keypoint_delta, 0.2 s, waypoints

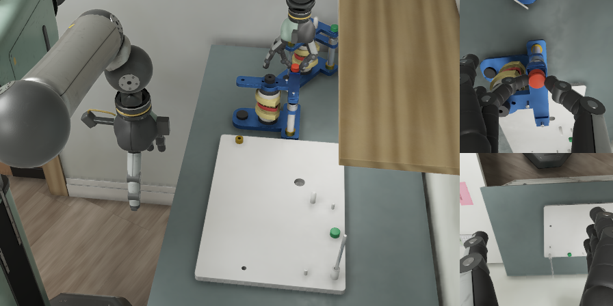R -163 844 823, 0 100 0, 9 0 100, 126, tips 0 -75 145, 23 74 147, 0 74 147, -23 74 147. L 178 1048 1432, 0 100 -1, 96 0 -29, 18, tips 0 20 144, 23 -78 145, 0 -16 146, -23 -77 145. Base. Camera 1223, 0 70 72, 100 0 0

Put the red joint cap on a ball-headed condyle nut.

R500500500500500499500500499 L499500499506500500498500503t500501500i500500500m500499500r500500500 B500500500
